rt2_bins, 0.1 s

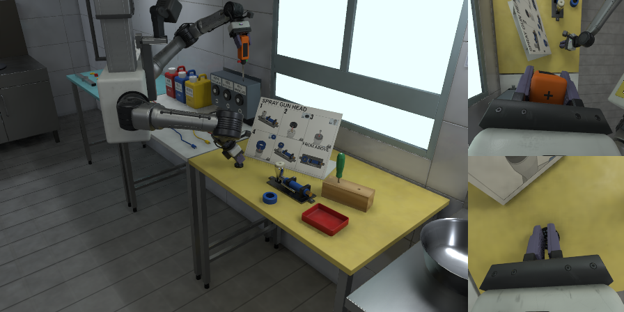R 481 -59 34, 50 20 -84, 37 -93 0, 9. L 542 195 513, 20 -54 -82, -94 -34 0, 42. Base. Camera 227 -1651 884, 12 88 -46, 99 -15 -1

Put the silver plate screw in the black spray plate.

0 128 128 127 128 128 128 254 128 128 128 128 128 128 186 128 128 128
